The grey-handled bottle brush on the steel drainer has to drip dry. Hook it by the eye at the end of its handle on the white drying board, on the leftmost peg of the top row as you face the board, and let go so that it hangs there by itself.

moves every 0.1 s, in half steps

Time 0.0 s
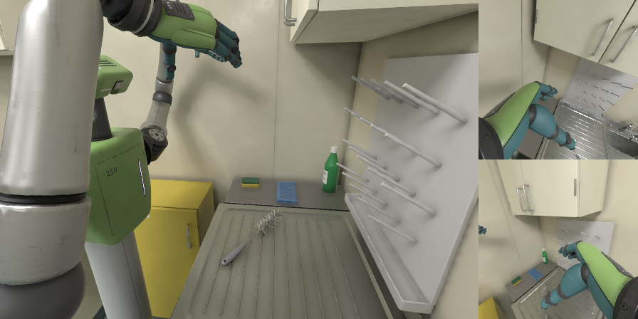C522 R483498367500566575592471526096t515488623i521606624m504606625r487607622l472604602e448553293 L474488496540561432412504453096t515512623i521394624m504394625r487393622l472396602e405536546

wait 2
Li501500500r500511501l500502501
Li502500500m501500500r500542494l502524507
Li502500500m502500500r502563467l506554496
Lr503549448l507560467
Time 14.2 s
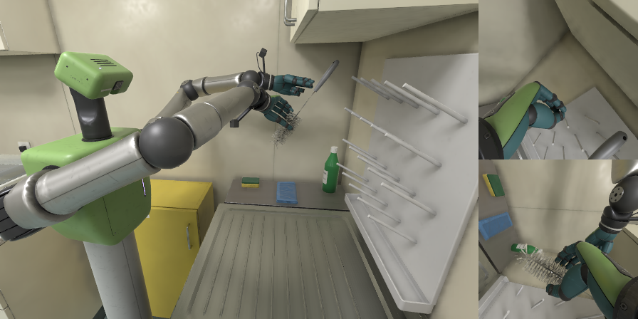C522 R541548457579561509496490599048t516512625i521575626m504575625r488575622l473571609e468532353 L566515480576510436437494423000t515459624i524450625m506450625r490459560l479459554e442525536

L523506497495496497500
L510502500e512506498
Le506506501
hold
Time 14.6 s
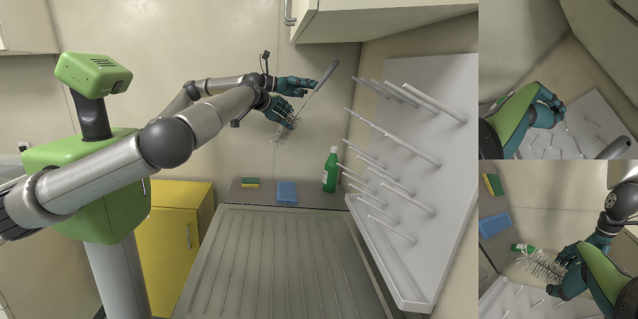C522 R541548458579560509496490599048t516512625i521575626m504575625r488575622l473571609e468532354 L568515480577508437437493422000t515459624i524450625m506450625r490459560l479459554e445525535

hold
R514512504496500498500 L497492480500492500500e511494491
R530522509495500497500 L493484459497484500500e527486479
R536528510493502495500 L493478437496474498500e542470459
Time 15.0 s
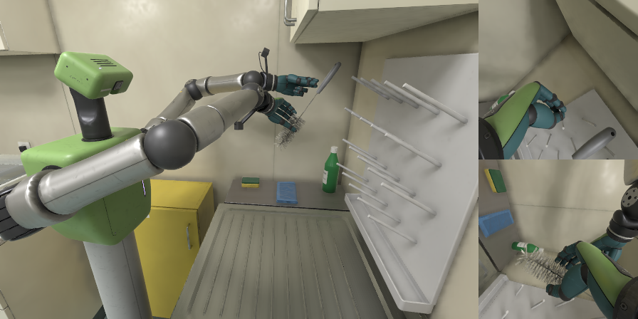C522 R545551459580559508496492600048t516512625i521575626m504575625r488575622l473571609e468533356 L567513475582507444444492417000t515459624i524450625m506450625r490459560l479459554e448524533

R536526510495502494500 L492470419494466499500e563468442
R532524511495500494500 L499470416494466499500e586488434
R530522509496500495500 L511476427494472499500e591508435
R525518508498500497500 L523488456497482500500e571516451
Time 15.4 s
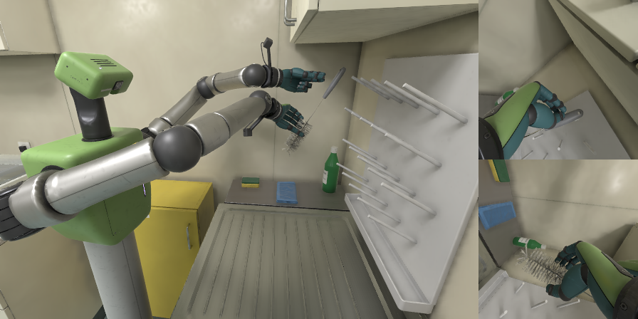C522 R552556461582557505496496600048t516512625i521575626m504575625r488575622l473571609e470538363 L568507459593505463464488408000t515459624i524450625m506450625r490459560l479459554e464521520

R514510504498500497500t499535491l500499500 L526494482e539512472
R505504503 L517498499
R501502502
hold
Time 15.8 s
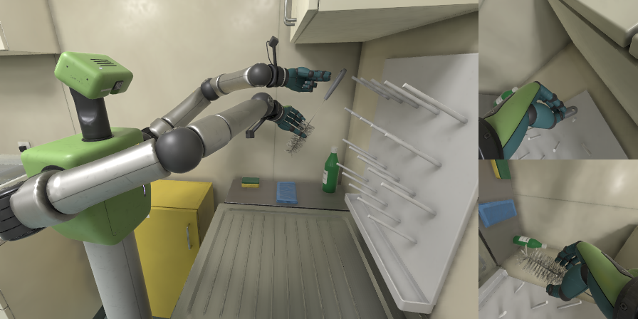C522 R553557461583556505496497600048t515512625i521575626m504575625r488575622l473571609e470539365 L572507458593505464465489407000t515459624i524450625m506450625r490459560l479459554e469522516

hold
R506502485498504501500 L511504481
R512506473498506501500 L521510465e527504473
R513506474 L522514470e527512479
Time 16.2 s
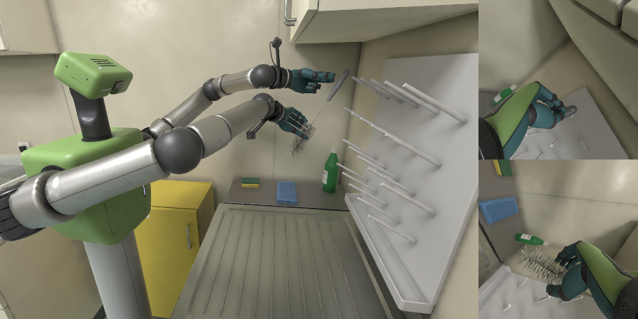C522 R555558457582556502499497600048t515512625i521575626m504575625r488575622l473571609e470539363 L574509453593505464465489407000t515459624i524450625m506450625r490459560l479459554e472522513

R511508491 L518512491497500500500e517512489
R508506501 L518508501e512510493
R512506498 L522512498e512510493
R510506497 L522512495e512510493
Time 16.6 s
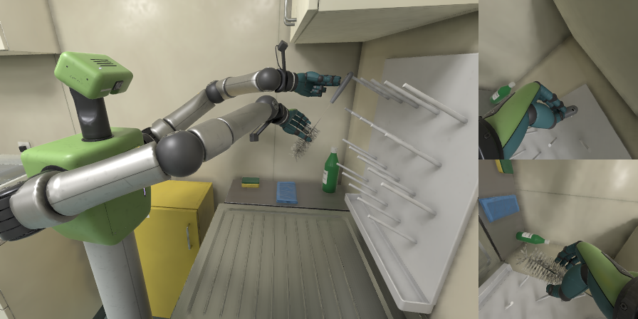C522 R557559457582557502499497600048t515512625i521575626m504575625r488575622l473571609e471540363 L579511453593505464465487407000t515459624i524450625m506451625r490459560l479459554e475525511

R506504501 L519512498e512510493
L520514497e512510493
R503500495497500500500 L525518493e514510492
R500500472488494502500 L523518487e514508489
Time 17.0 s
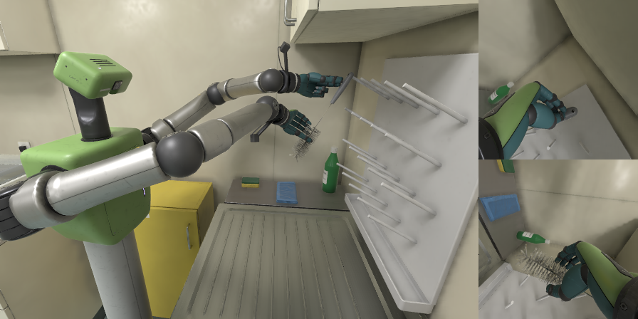C522 R557559456583556502498499600048t515512625i521575626m504575625r488575622l473571609e471541363 L580511454593504464465487407000t516460624i524450625m505456620r490459560l479459554e477526511

R496498444477486503500 L518518481e513504487
R498490407462478507500 L517516473e513502482
R498480389453474509500l499499500 L518514471e517502479
R500478400459476507500 L517514473
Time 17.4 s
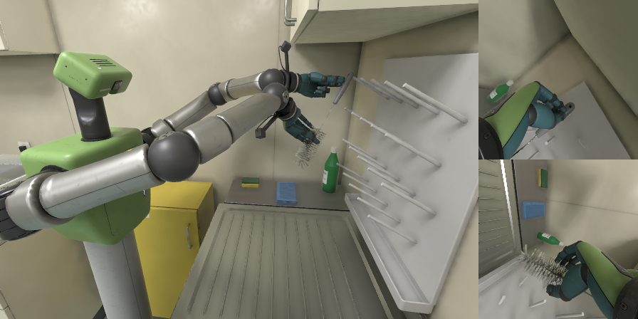C522 R557556436580560499482526595048t514512624i521575625m504575625r487575622l472571610e471539354 L580511450593504464465487407000t516460625i524451625m505457620r490459560l479459554e479527509

R504482431471484505500e491474489 L519514479
R504500489494498502500e493478503 L520518489m500494505
R502518542514512499500t503536491i500482496 L520520499t500496498
R503528587535522495500 L519522505
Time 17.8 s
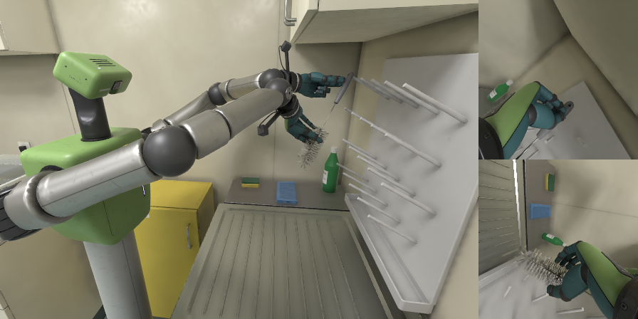C522 R557557436580560498483526595048t514512624i521574626m504575625r488575622l472571610e469536354 L580511450593504464465487407000t516461624i524452625m505458619r490459560l479459554e479527508

R505528616546528494500 L520522509
R510516605543524493500e503516552 L522520508
R510506579532518495500 L521518501
R508502542520510497500 L520518497t500490497i499503499m500494505r499499501l500501501
